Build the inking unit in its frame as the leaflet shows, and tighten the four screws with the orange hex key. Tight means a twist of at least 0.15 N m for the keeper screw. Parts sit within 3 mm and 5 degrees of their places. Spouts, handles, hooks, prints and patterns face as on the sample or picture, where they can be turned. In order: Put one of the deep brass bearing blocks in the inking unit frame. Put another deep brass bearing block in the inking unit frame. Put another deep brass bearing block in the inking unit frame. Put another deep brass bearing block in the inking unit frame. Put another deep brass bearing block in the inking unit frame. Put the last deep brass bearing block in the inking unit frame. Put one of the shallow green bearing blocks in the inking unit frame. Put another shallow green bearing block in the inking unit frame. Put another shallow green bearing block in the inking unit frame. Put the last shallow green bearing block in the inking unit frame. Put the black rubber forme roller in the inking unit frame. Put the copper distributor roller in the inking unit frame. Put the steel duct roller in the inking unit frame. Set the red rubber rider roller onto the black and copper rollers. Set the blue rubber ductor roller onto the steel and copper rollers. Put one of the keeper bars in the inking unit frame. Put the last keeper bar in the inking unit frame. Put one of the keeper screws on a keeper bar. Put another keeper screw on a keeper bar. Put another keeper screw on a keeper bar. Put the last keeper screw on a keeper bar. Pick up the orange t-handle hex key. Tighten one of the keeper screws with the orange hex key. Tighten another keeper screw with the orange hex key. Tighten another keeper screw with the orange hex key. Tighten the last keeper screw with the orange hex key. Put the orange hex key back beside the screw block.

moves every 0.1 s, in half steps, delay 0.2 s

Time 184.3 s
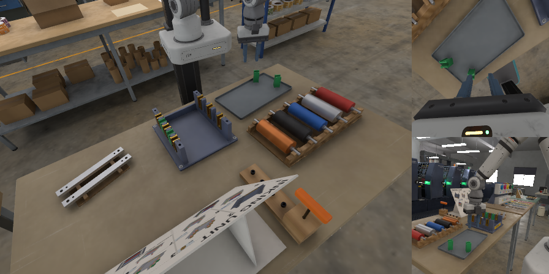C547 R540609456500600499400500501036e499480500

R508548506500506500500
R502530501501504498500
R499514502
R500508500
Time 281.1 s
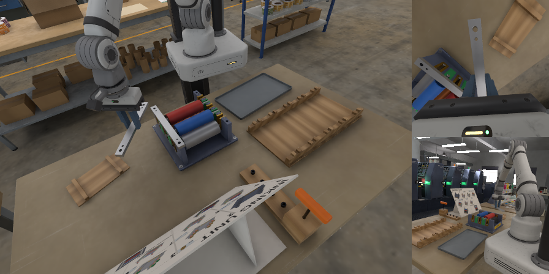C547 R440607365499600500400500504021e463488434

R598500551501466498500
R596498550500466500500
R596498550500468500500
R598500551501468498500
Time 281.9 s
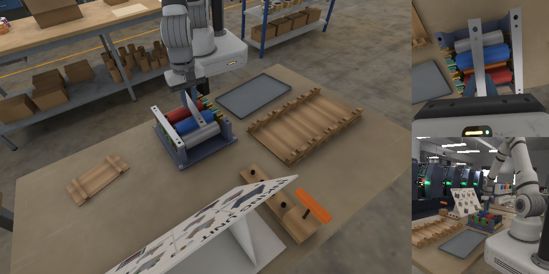C547 R482607387500600500411500455021e482478448

R528506512500490500500
R511504506
R504504502500498500500
hold
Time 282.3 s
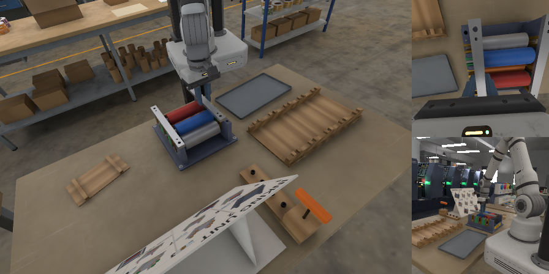C547 R489609390500600500415500447021e485478449

hold
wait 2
R504500502
R507502504
R509502505
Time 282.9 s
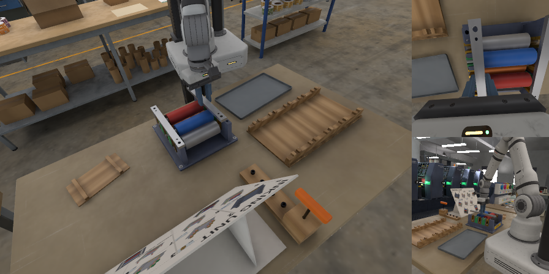C547 R489610391500600500415500447021e485478449

R508502506
R508504506
R508504506
R509502505
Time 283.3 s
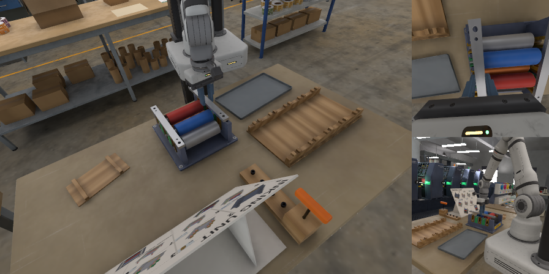C547 R491610392500600500415500447021e486478449

R509502505
R508504506
R506508505
R504508502
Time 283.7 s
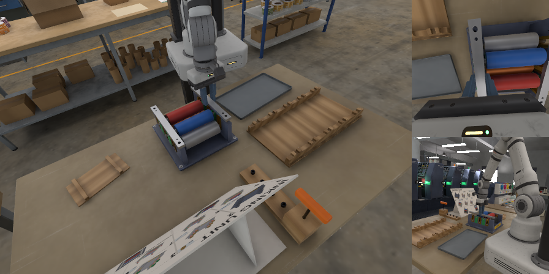C547 R493611393500600500415500447021e487478448

R501510498
R500510500
R500510500
R500510500
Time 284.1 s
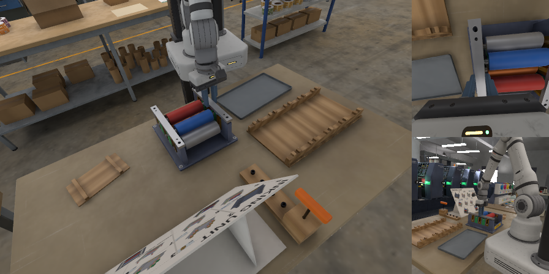C547 R494614393500600500415500447021e487479447

R500508500
R500498500
hold
hold
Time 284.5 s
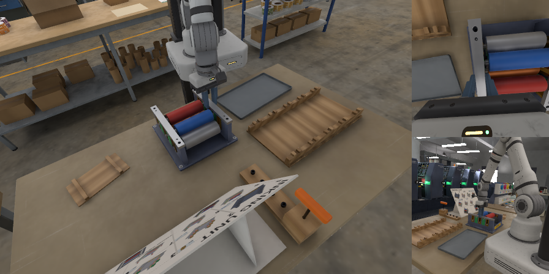C547 R494615393500600500415500447021e487479446

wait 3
R500500500500500500510
R500500500500500500508
hold
hold
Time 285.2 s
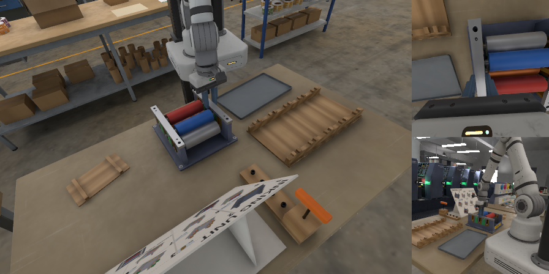C547 R494615393500600500415500447028e487479446

R500500500498500499493
R500484500
R501462498
R514454469
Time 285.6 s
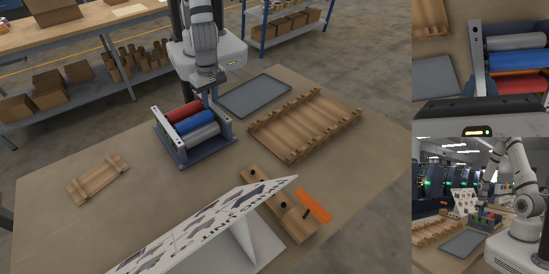C547 R494614393500600500415500447023e487479447

R532464433
R545480408
R549492401
R548498403
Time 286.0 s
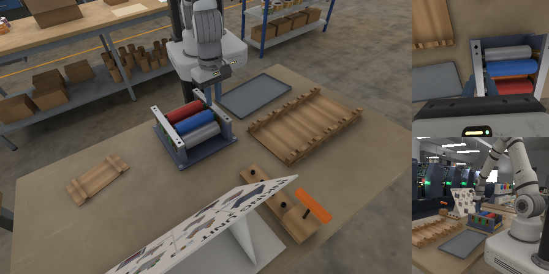C547 R500606380500600500415500447023e489480445

R549500401500500500500
R547500400
R547500400
R548504403
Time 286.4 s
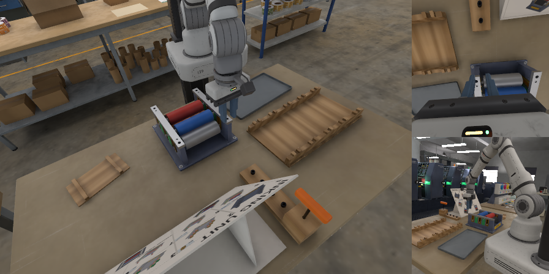C547 R510606359500600500415500447023e495490431

R548512403
R541538417
R529570439
R517580464
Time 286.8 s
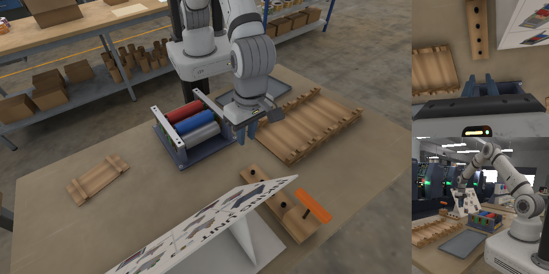C547 R520610339500600501415500447023e500504417

R509574482
R503554495
R500532500
R499514502
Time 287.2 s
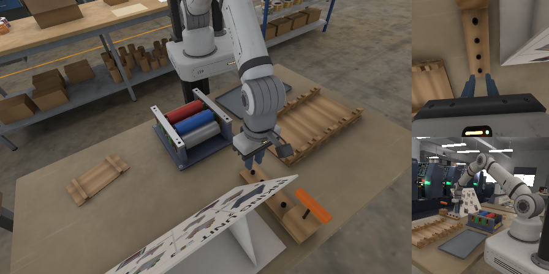C547 R523625333500600500415500447023e503515409

R499506502
R500502500
hold
hold
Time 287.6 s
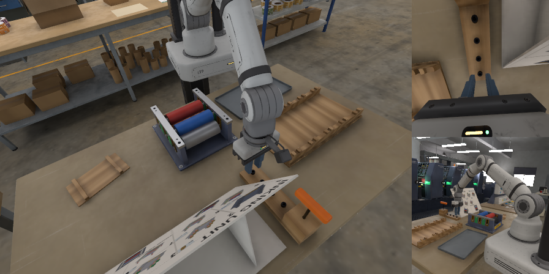C547 R523627333500600500415500447023e503516408

R500512500
R500522500
R500524500
R500518500
R500512500
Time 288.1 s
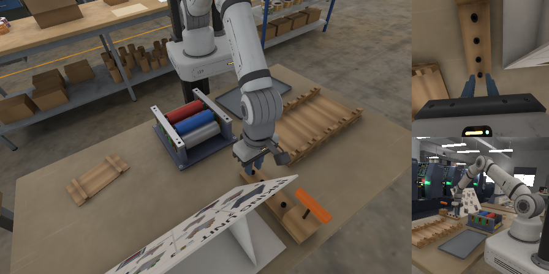C547 R523631333500600500415500447023e503518407

R500504500
hold
R499498502500500500476
hold
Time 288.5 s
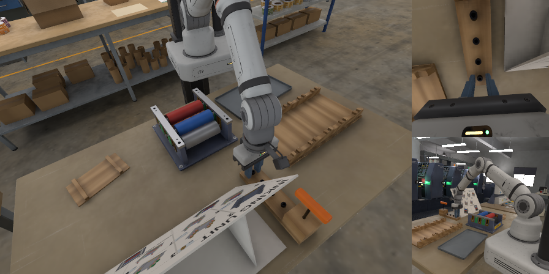C547 R523633333500600500415500447023e503519407

hold
hold
hold
hold
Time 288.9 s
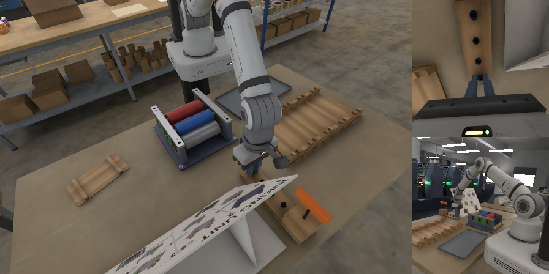C547 R523633333500600500415500447012e503519407

R500496500
R502484501
R500468500
R497448501
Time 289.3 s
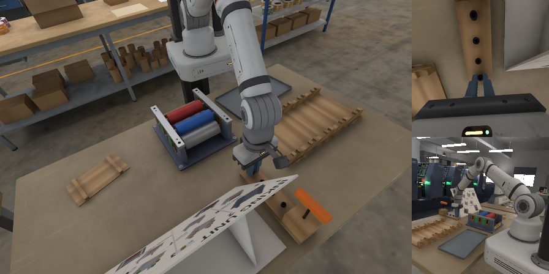C547 R523631333500600500415500447012e503518407

R492432503
R480418508
R464414513
R442426517
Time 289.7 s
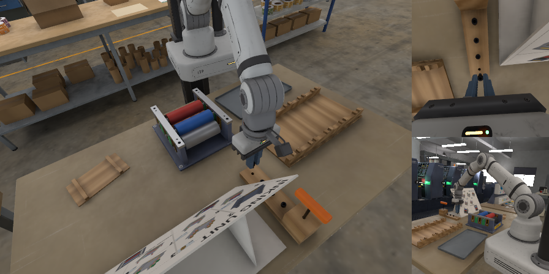C547 R521617334500600500415500447012e501511412

R425444522
R412466526
R406484530
R404496529
